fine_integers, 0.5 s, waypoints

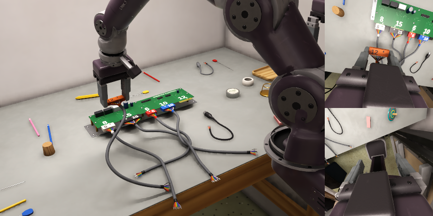R 336 -97 273, 0 0 -100, 0 -100 0, 94. L 516 437 165, 21 5 -98, 22 -98 -1, 55. Base. Camera -337 560 585, 84 -25 -48, -32 -94 -7
33628,-9720,27270,31391,-1,-35,9400,51630,43718,16457,-30744,-3382,-3315,5492,0,0,0

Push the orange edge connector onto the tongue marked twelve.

33614,-9775,27268,31408,-1,-28,9400,57404,24588,16146,-30878,-3015,-3301,4502,-17,-10,1
